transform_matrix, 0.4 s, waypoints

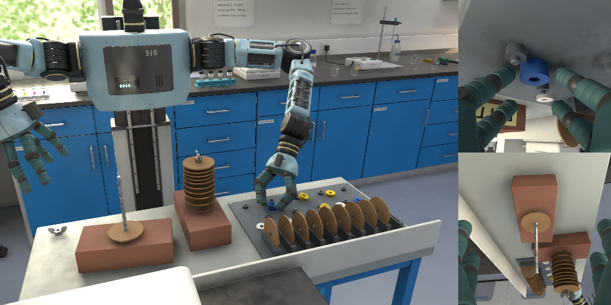R 522 -230 224, 7 37 -93, -99 17 0, 112, tips 19 -66 131, 19 66 131, -19 66 131, -19 -66 131. L 483 281 26, 40 -47 -79, 76 64 0, 35, tips 19 25 131, 19 -25 131, -19 -25 131, -19 26 131. Base. Camera 1255 -88 534, -87 28 -39, 31 95 0
right matrix: -0.156 -0.985 0.067 0.522 -0.913 0.170 0.371 -0.230 -0.377 -0.003 -0.926 0.224; gripper: 0.112; thumb: 0.019 -0.066 0.131; index: 0.019 0.066 0.131; middle: -0.019 0.066 0.131; ring: -0.019 -0.066 0.131
left matrix: -0.510 0.764 0.395 0.483 0.602 0.645 -0.471 0.281 -0.615 -0.002 -0.788 0.026; gripper: 0.035; thumb: 0.019 0.025 0.131; index: 0.019 -0.025 0.131; middle: -0.019 -0.025 0.131; ring: -0.019 0.026 0.131
base: 0.000 0.000 0.000

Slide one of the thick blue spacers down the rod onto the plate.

right matrix: -0.156 -0.985 0.067 0.522 -0.913 0.170 0.370 -0.230 -0.376 -0.003 -0.926 0.224
left matrix: -0.509 0.763 0.399 0.483 0.601 0.647 -0.470 0.281 -0.616 0.000 -0.788 0.025; gripper: 0.025; thumb: 0.019 0.021 0.131; index: 0.019 -0.021 0.131; middle: -0.019 -0.021 0.131; ring: -0.019 0.022 0.131
